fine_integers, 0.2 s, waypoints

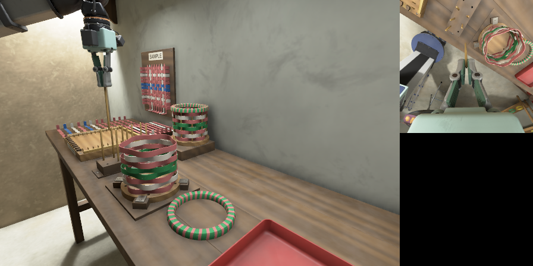R 569 -262 303, 0 0 -100, 59 -81 0, 5. Base. Camera 364 -893 327, 65 71 -28, 74 -67 0
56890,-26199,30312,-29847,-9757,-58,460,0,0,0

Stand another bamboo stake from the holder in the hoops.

57127,-28459,31877,-29822,-9773,-7,0,-7,-2,0
